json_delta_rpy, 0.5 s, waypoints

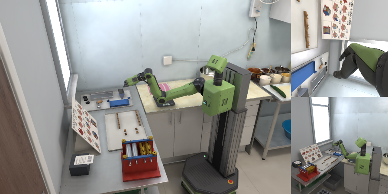R 601 -450 1106, 19 -80 -57, 97 22 2, 28, tips 15 17 124, 15 76 125, 6 44 74, -10 41 66. Base. Camera 1198 1208 1973, -36 -79 -49, -90 43 -3

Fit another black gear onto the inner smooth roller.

{"arm": {"position": {"x": -0.1, "y": 0.4, "z": 0.4}, "rotation": {"roll": 0.0, "pitch": -0.1, "yaw": 0.0}, "thumb": {"thumb_x": 0.1, "thumb_y": -0.7, "thumb_z": 0.0}, "middle": {"middle_x": 0.0, "middle_y": 0.0, "middle_z": 0.1}, "ring": {"ring_x": 0.0, "ring_y": 0.0, "ring_z": 0.1}}, "base": {"forward": 2.8, "left": -0.3, "turn_left": -5.8}}
